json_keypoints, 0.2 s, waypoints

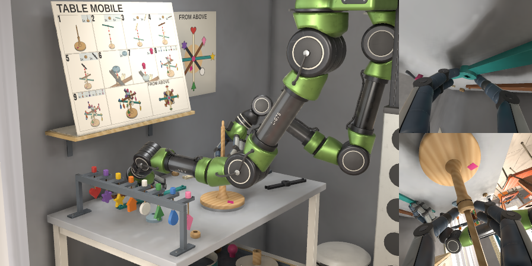R 489 50 910, -2 70 -71, -96 18 21, 28, tips 0 -20 146, 12 23 146, -12 28 146. L 711 151 782, 17 -69 -71, 89 42 -19, 32, tips 0 25 148, 12 -18 146, -12 -29 146. Base. Camera -534 1478 1405, 60 -77 -22, -79 -62 0
{"right": {"points": [492.3, -34.6, 994.9, 512.6, 45.5, 904.6, 466.2, 54.2, 914.8], "thumb": [0.0, -19.8, 146.5], "index": [11.5, 23.1, 146.2], "middle": [-11.5, 27.9, 146.5]}, "left": {"points": [690.3, 233.0, 867.0, 734.2, 161.5, 777.3, 687.9, 139.9, 787.0], "thumb": [0.0, 25.4, 147.7], "index": [11.5, -18.1, 145.6], "middle": [-11.5, -29.4, 146.4]}, "base": [0.0, 0.0, 0.000]}

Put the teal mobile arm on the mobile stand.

{"right": {"points": [491.3, -34.8, 994.1, 520.9, 44.2, 902.8, 458.0, 56.0, 916.0], "thumb": [0.0, -31.6, 145.5], "index": [11.5, 28.9, 146.1], "middle": [-11.5, 32.9, 146.5]}, "left": {"points": [691.5, 232.7, 865.0, 733.4, 160.1, 775.5, 688.7, 139.6, 785.2], "thumb": [0.0, 26.3, 147.7], "index": [10.5, -13.1, 143.6], "middle": [-11.5, -29.5, 146.4]}, "base": [-0.6, 0.2, 0.000]}
